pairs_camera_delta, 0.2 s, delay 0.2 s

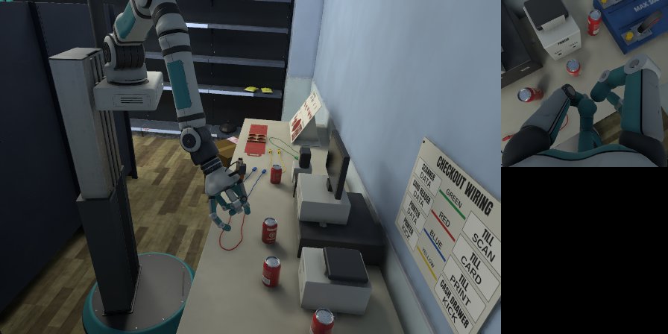R -28 140 856, 49 87 5, -87 49 9, 42, tips 0 17 118, 25 -8 108, 29 40 147, 14 -15 90, -46 -15 146. Base. Camera 760, 5 -88 -46

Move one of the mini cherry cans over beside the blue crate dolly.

position x=+33 y=+45 z=+19 grip=+8 thumb thumb_x=+0 thumb_y=+11 thumb_z=-18 index index_x=+0 index_y=+0 index_z=+0 middle middle_x=-1 middle_y=+0 middle_z=-1 ring ring_x=-1 ring_y=-2 ring_z=+3 little little_x=+1 little_y=+0 little_z=-1
